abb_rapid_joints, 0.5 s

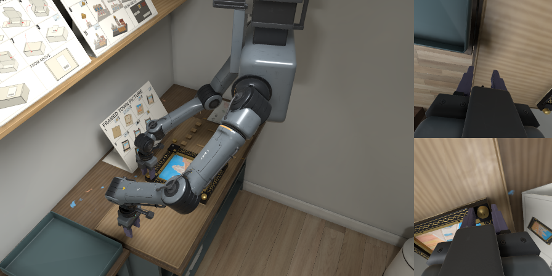R joints 28 -10 -34 44 -25 -71 -5, 480 25 58, 0 0 -100, 89 -45 0, 38. L joints 43 48 -70 73 -64 -23 87, 451 364 104, 0 0 -100, -30 -95 0, 42. Torso joints 645. Base. Camera 62 1143 1370, 9 -73 -68, -99 -14 2
T_ROB_R: MoveAbsJ [27.8,-9.6,-34.2,44.2,-25.0,-70.9,-4.7], vmax, fine, tool0;
T_ROB_R: g_MoveTo 38.1;
T_ROB_L: MoveAbsJ [43.1,47.8,-70.3,73.3,-63.5,-22.9,87.2], vmax, fine, tool0;
T_ROB_L: g_MoveTo 42.1;
Set_torso [644.8];
Set_base [0.0,0.0,0.0];

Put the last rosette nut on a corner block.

T_ROB_R: MoveAbsJ [26.5,-9.1,-32.9,48.8,-26.7,-74.2,-3.9], vmax, fine, tool0;
Set_base [-0.1,0.0,0.0];
